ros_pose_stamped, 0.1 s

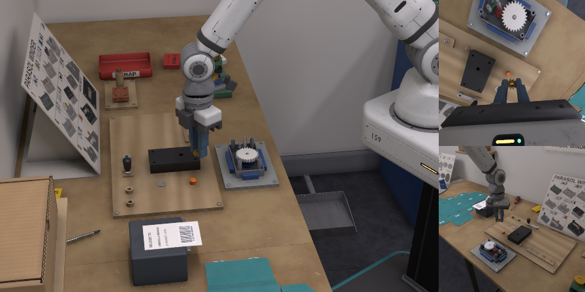R 513 -269 100, 0 1 -100, -6 100 1, 18. Base. Camera 1316 889 1020, -50 -67 -54, -80 60 0
pose: {position: {x: 0.5130, y: -0.2691, z: 0.0995}, orientation: {x: 0.030, y: -1.000, z: -0.003, w: 0.000}}
gripper: {position: 0.0181}
base: {forward: 0.0000, left: 0.0000, turn_left: 0.000}

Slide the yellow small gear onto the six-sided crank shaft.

pose: {position: {x: 0.4630, y: -0.2762, z: 0.1095}, orientation: {x: 0.207, y: -0.978, z: -0.001, w: 0.003}}
gripper: {position: 0.0145}
base: {forward: -0.0002, left: 0.0000, turn_left: 0.000}
